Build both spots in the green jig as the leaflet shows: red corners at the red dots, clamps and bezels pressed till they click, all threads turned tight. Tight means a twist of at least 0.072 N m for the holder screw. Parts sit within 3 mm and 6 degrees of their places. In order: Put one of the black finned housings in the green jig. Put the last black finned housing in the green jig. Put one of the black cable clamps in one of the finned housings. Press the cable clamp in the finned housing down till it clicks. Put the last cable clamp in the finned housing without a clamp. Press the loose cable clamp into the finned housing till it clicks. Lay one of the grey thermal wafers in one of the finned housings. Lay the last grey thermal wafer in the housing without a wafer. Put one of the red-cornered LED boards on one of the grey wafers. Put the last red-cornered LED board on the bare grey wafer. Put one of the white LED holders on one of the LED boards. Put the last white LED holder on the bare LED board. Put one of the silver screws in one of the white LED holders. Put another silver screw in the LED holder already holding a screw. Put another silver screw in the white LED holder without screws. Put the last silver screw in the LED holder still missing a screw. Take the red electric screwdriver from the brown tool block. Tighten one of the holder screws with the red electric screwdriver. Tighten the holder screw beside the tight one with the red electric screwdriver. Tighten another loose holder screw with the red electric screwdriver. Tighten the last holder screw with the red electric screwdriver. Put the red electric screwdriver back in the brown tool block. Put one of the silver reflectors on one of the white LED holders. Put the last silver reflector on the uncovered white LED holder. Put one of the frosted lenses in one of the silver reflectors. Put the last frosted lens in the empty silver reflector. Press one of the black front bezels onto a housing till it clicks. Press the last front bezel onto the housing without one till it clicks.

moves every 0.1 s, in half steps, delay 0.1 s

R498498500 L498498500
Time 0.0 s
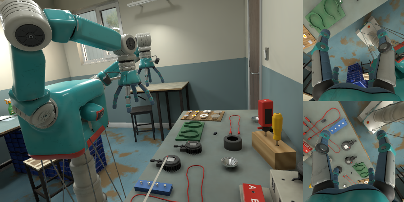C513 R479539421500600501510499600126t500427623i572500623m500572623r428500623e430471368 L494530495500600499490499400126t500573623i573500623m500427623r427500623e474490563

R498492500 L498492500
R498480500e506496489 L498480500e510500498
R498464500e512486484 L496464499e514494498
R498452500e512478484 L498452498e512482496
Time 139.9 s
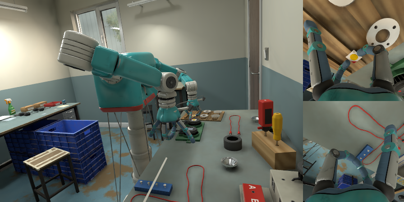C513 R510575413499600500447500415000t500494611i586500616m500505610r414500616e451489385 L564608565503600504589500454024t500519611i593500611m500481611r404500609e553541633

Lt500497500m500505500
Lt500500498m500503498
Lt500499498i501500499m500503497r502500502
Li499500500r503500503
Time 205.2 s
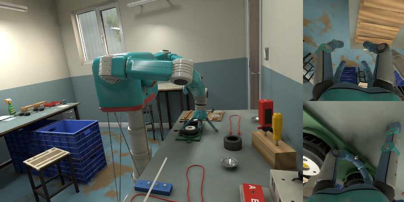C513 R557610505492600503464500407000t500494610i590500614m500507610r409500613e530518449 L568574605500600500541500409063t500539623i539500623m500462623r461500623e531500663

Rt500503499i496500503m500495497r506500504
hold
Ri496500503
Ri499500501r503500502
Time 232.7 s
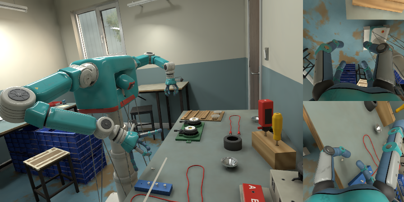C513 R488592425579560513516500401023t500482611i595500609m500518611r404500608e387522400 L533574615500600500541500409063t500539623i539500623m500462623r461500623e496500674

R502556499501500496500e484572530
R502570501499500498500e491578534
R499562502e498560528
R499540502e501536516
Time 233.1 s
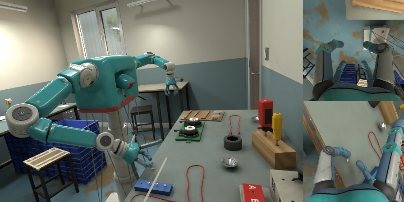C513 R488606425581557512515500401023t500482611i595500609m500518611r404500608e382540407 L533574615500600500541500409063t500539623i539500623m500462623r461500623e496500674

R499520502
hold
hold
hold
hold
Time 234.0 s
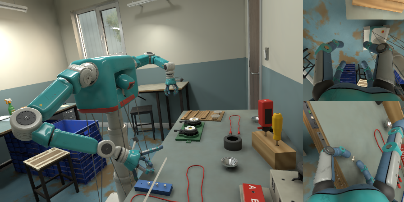C513 R489611425581557515518500402023t500482611i595500609m500518611r404500608e385541407 L533574615500600500541500409063t500539623i539500623m500462623r461500623e496500674

R501504498
R499500498
Rt500499500
hold
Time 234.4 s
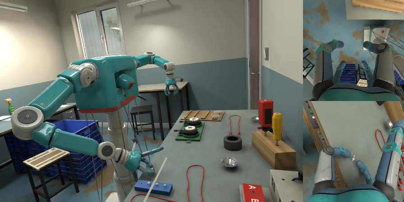C513 R489611424581557516520500402023t500482611i595500609m500518611r404500608e386541406 L533574615500600500541500409063t500539623i539500623m500462623r461500623e496500674

hold
hold
hold
hold
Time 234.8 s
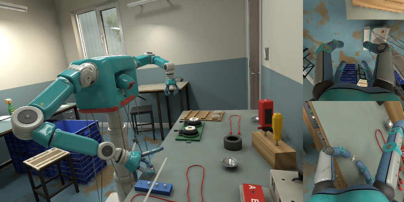C513 R489611424580557516520500402023t500482611i595500609m500518611r404500608e386540406 L533574615500600500541500409063t500539623i539500623m500462623r461500623e496500674

hold
R498498501
hold
hold
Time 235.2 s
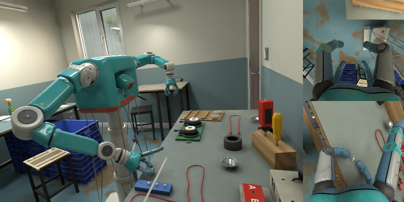C513 R489611424580557516519500402023t500482611i595500609m500518611r404500608e386540406 L533574615500600500541500409063t500539623i539500623m500462623r461500623e496500674

hold
hold
R500500500
hold
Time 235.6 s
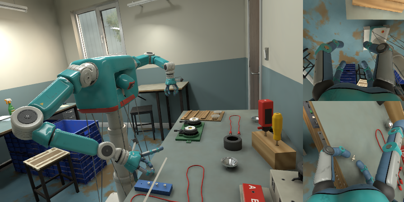C513 R489611424580557516520500402023t500482611i595500609m500518611r404500608e386540406 L533574615500600500541500409063t500539623i539500623m500462623r461500623e496500674

R500498500
hold
hold
R498498501t500499501
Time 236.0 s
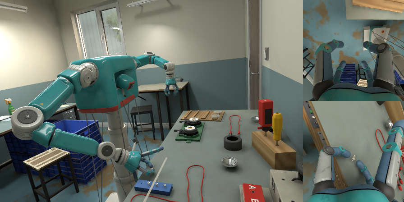C513 R489611424580557516519500402023t500482611i595500609m500518611r404500608e386540406 L533574615500600500541500409063t500539623i539500623m500462623r461500623e496500674

R497498503500502500500
hold
hold
Rt500500501
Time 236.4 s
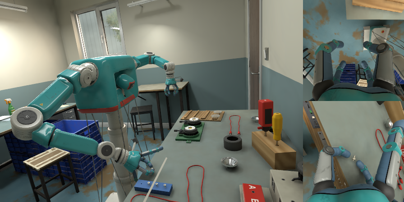C513 R488611424580557515519500402023t500482611i595500609m500518611r404500608e385541407 L533574615500600500541500409063t500539623i539500623m500462623r461500623e496500674

hold
hold
hold
hold
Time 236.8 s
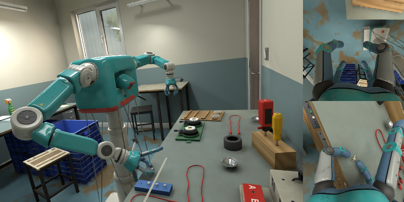C513 R488611425581557515519500402023t500482611i595500609m500518611r404500608e385541407 L533574615500600500541500409063t500539623i539500623m500462623r461500623e496500674

hold
hold
hold
Rt500499500
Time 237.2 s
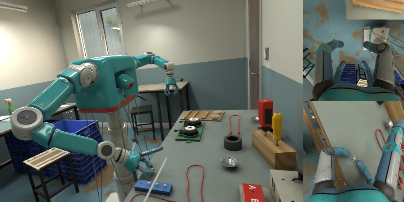C513 R488611425580557515519500402023t500482611i595500609m500518611r404500608e385541407 L533574615500600500541500409063t500539623i539500623m500462623r461500623e496500674

Rt500505500i501500499m500495500
hold
R500498500m500495500
Rt500505500m500495500
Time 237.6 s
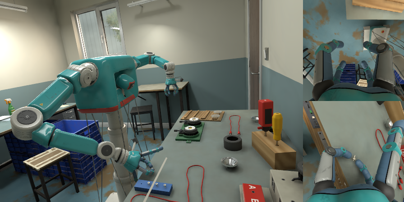C513 R488611425580557515519500402014t500486611i595500610m500514611r404500608e385541407 L533574615500600500541500409063t500539623i539500623m500462623r461500623e496500674

Rt500505500m500495500
Rm500495500
Rt500505500m500495500
Rt500501499m500498499
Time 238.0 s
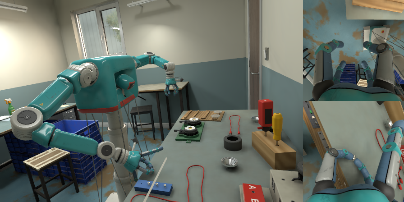C513 R488611424581557515519500402006t500491612i595500610m500510612r404500608e385541407 L533574615500600500541500409063t500539623i539500623m500462623r461500623e496500674

Ri500500499m500498498r501500501
Ri499500500
Rr501500502
Ri501500499m500499499r502500502
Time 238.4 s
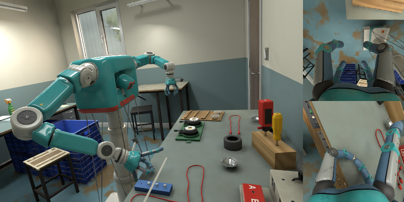C513 R488611424580557515519500402006t500491611i592500612m500510611r405500609e385541407 L533574615500600500541500409063t500539623i539500623m500462623r461500623e496500674

hold
Rr503500503
hold
hold
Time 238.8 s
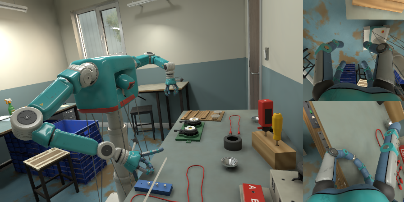C513 R488611424580557515519500402006t500491611i591500613m500510611r407500611e385541407 L533574615500600500541500409063t500539623i539500623m500462623r461500623e496500674

R500494500r500500499
R500492500
R498490501
R498490501
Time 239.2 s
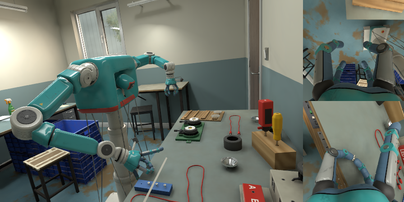C513 R488610425581557515519500402006t500491611i591500613m500510611r410500614e385540406 L533574615500600500541500409063t500539623i539500623m500462623r461500623e496500674

hold
hold
R500498500
hold
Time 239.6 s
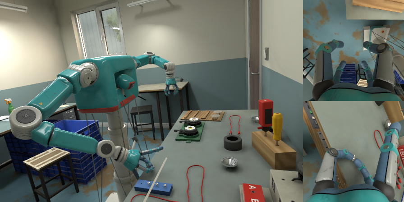C513 R488610424580557515519500402006t500491611i591500613m500510611r410500614e385540406 L533574615500600500541500409063t500539623i539500623m500462623r461500623e496500674

hold
R500484500e498494499
R500472500e493488498
R498466501501500502500e491486498
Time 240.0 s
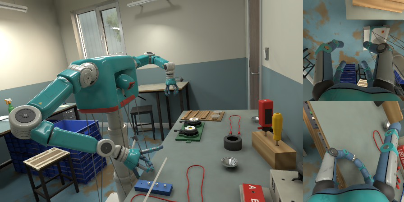C513 R489607424581557515519500402006t500491611i591500613m500510611r410500614e384539406 L533574615500600500541500409063t500539623i539500623m500462623r461500623e496500674

R498464501e491484497
R500462500500500506500e495476491
R502464499498500513500e508470485
R500472500497498518500e516468483
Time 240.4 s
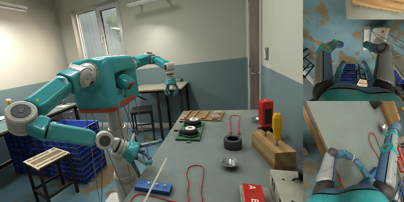C513 R488600424578560515518501402006t500491611i591500613m500510611r410500614e383535405 L533574615500600500541500409063t500539623i539500623m500462623r461500623e496500674

R500480500497500518500e521470481
R500484500495500518500e526472482
R500486500496500520500e530474483
R502484499496500520500
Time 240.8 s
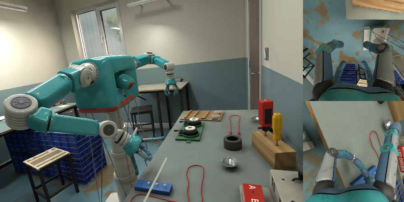C513 R488597424569571513519500402006t500491611i591500613m500510611r410500614e387529401 L533574615500600500541500409063t500539623i539500623m500462623r461500623e496500674

R500484500497500520500
R500486500497500520500
R502486499496500520500
R500486500496500520500
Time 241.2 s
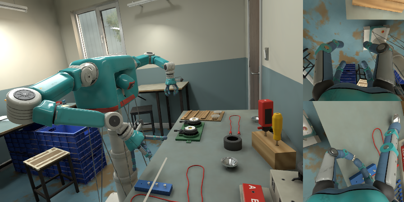C513 R489594424556582511519501402006t500491611i591500613m500510611r410500614e395523397 L533574615500600500541500409063t500539623i539500623m500462623r461500623e496500674

R500484500496500520500
R500486500497500520500
R502486499497500520500
R502486499496500520500
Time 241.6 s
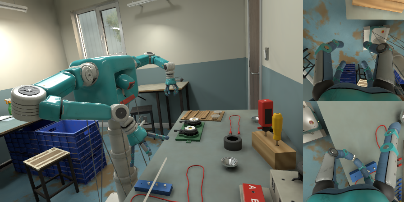C513 R488592424543590509519501402006t500491611i591500613m500510611r410500614e401521396 L533574615500600500541500409063t500539623i539500623m500462623r461500623e496500674

R500484500496500520500
R500486500496500520500
R501486502496500520500
R502486501497500520500
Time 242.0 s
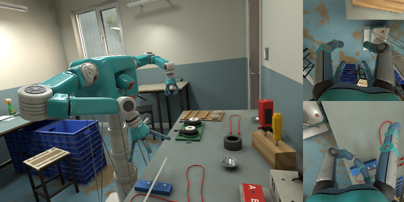C513 R488590424531595506519500402006t500491611i591500613m500510611r410500614e405522395 L533574615500600500541500409063t500539623i539500623m500462623r461500623e496500674

R502486499497500520500
R502486499496500520500
R500486500496500520500
R500486500496500520500
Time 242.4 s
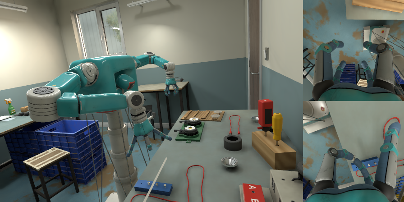C513 R489587424516599504519501402006t500491611i591500613m500510611r410500614e413523394 L533574615500600500541500409063t500539623i539500623m500462623r461500623e496500674

R500486500495500518500
R500488500497502518500
R502488499498502515500
R501492502498500509500
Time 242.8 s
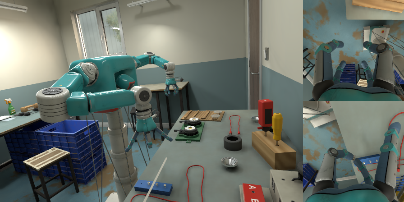C513 R488585424502600501518501402006t500491611i591500613m500510611r410500614e420525395 L533574615500600500541500409063t500539623i539500623m500462623r461500623e496500674

hold
R498498501
hold
R500498500
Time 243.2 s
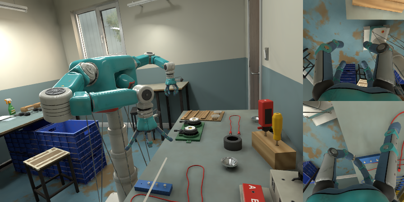C513 R488585424500600501519501402006t500491611i591500613m500510611r410500614e422525395 L533574615500600500541500409063t500539623i539500623m500462623r461500623e496500674

R507498510501502502500
R518498524499506504500
R533500542500512506500
R547502561500516508500
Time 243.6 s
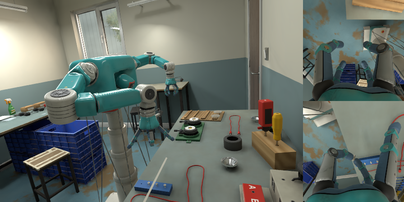C513 R491585428498600501516501401006t500491611i591500613m500510611r410500614e425527396 L533574615500600500541500409063t500539623i539500623m500462623r461500623e496500674

R561502580501522510500
R571500591502524512500
R575498597503524511500e615516556
R575498597503526511500e609500559
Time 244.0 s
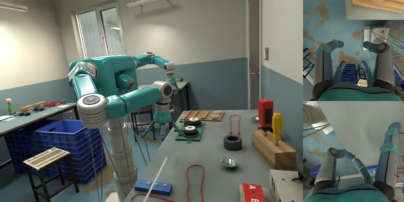C513 R507586448488599504497504400006t500491611i591500613m500510611r410500614e452537407 L533574615500600500541500409063t500539623i539500623m500462623r461500623e496500674

R572500595503526511500e605490565
R572500595505526511500e595496574
R575500597505526511500
R573502597505526511500
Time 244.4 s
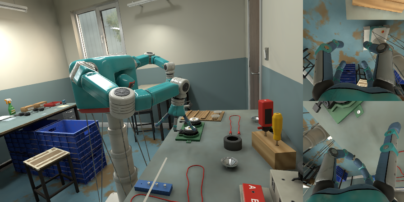C513 R521586467481598509480505402006t500491611i591500613m500510611r410500614e469536418 L533574615500600500541500409063t500539623i539500623m500462623r461500623e496500674

R572506595507526510500
R571510591507524508500
R564518583507522508500
R553524572506520507500
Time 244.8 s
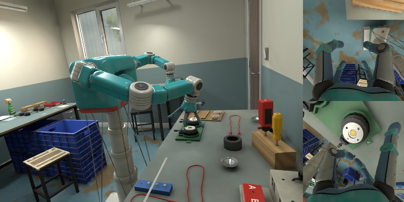C513 R538589489474595519460507409006t500491611i591500613m500510611r410500614e487535445 L533574615500600500541500409063t500539623i539500623m500462623r461500623e496500674

R535526546505514503500
R517524522
R506514507
hold
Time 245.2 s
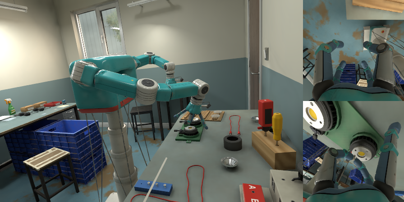C513 R543594496473594523454508412006t500491611i591500613m500510611r410500614e490535455 L533574615500600500541500409063t500539623i539500623m500462623r461500623e496500674

hold
hold
R498498499500502500500
hold
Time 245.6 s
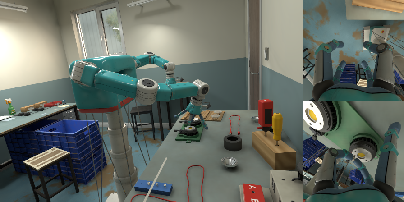C513 R543594496474594523454509412006t500491611i591500613m500510611r410500614e491535456 L533574615500600500541500409063t500539623i539500623m500462623r461500623e496500674

hold
hold
R501502502503500503500
R503506503504500505500
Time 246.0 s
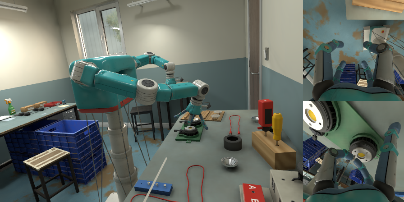C513 R543594496474594523453509412006t500491611i591500613m500510611r410500614e490535456 L533574615500600500541500409063t500539623i539500623m500462623r461500623e496500674

R501508504
R499508502
R498504499500500500500
hold
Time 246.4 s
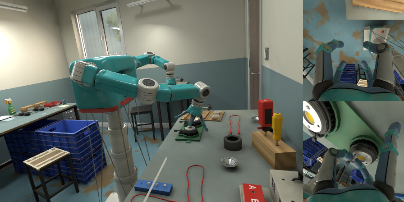C513 R543597497472593525453509412006t500491611i591500613m500510611r410500614e491535459 L533574615500600500541500409063t500539623i539500623m500462623r461500623e496500674

hold
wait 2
R498502501
R499504502
R499502502
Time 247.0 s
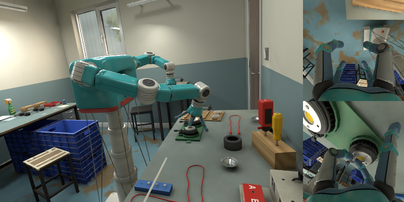C513 R543597497472593525453509412006t500491611i591500613m500510611r410500614e491535459 L533574615500600500541500409063t500539623i539500623m500462623r461500623e496500674

hold
hold
hold
hold
R498502501
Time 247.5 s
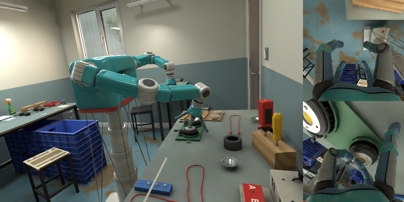C513 R543597497471593525453509412006t500491611i591500613m500510611r410500614e491535460 L533574615500600500541500409063t500539623i539500623m500462623r461500623e496500674

R498506501
hold
hold
hold
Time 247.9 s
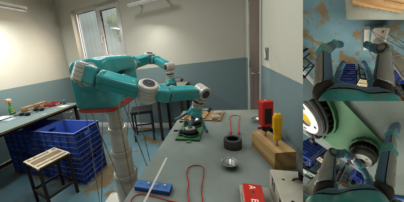C513 R543599497471593525453509412006t500491611i591500613m500510611r410500614e491535460 L533574615500600500541500409063t500539623i539500623m500462623r461500623e496500674

Ri502500498r497500497
Ri501500499m500499500r499500499
Rt500499500i501500500m500501500r499500500
Rt500497500i501500499m500502500
Rt500496500m500504500
Rt500495500m500505500r499500500
Rt500495500i503500498m500505500r497500497
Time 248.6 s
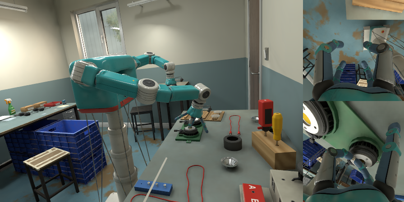C513 R543599497471593525453509412012t500487611i591500613m500512611r410500614e491535460 L533574615500600500541500409063t500539623i539500623m500462623r461500623e496500674

Ri504500497r496500496
Ri504500497
Ri503500498r496500497
hold
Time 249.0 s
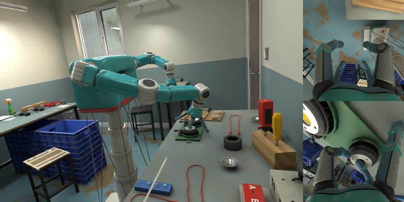C513 R543599497471593525453509412019t500483611i594500610m500516611r410500614e491535460 L533574615500600500541500409063t500539623i539500623m500462623r461500623e496500674

hold
R497482497i502500498r497500497
R493468492r497500497
R483462470499502498500r497500497
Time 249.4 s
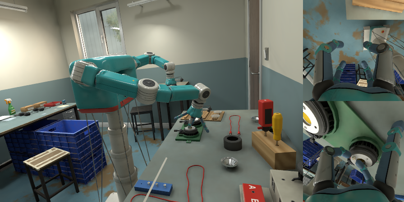C513 R543597497471593525453509412020t500483611i594500610m500517611r407500611e491535459 L533574615500600500541500409063t500539623i539500623m500462623r461500623e496500674

R467464445497502497500r498500498
R449472419494504493500e453518391
R438480404491504492500e437520385
R433486395491504492500r498500498
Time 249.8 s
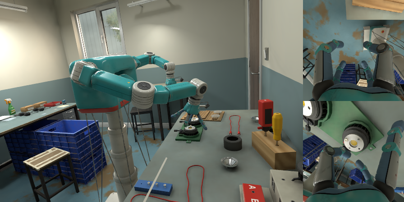C513 R535590483476595522451508413020t500483611i595500610m500517611r408500612e481538435 L533574615500600500541500409063t500539623i539500623m500462623r461500623e496500674

R433488395493504492500r496500496
R433494395493506492500
R433498395492506494500
R433502395492504494500
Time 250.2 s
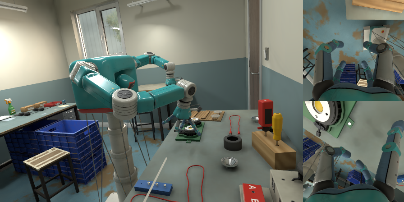C513 R521589459483597517448506415020t500483611i595500610m500517611r408500612e463537414 L533574615500600500541500409063t500539623i539500623m500462623r461500623e496500674

R436502396491504492500
R436504396491506492500
R434508397491506492500
R433512395491504492500e406478459
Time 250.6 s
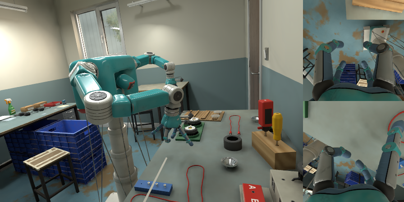C513 R508590436490599512445504417020t500483611i595500610m500517611r408500612e443532401 L533574615500600500541500409063t500539623i539500623m500462623r461500623e496500674

R435514394491504492500
R436518396491504492500
R437520400492504494500
R441528407492506494500
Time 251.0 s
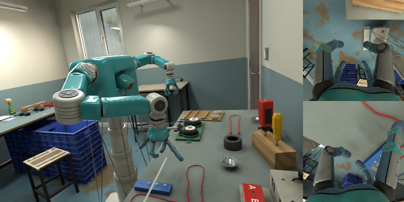C513 R494594413496600505443502418020t500483611i595500610m500517611r408500612e424526395 L533574615500600500541500409063t500539623i539500623m500462623r461500623e496500674

R452532423492504494500
R468530449495502497500
R484526474498502499500
R493516490
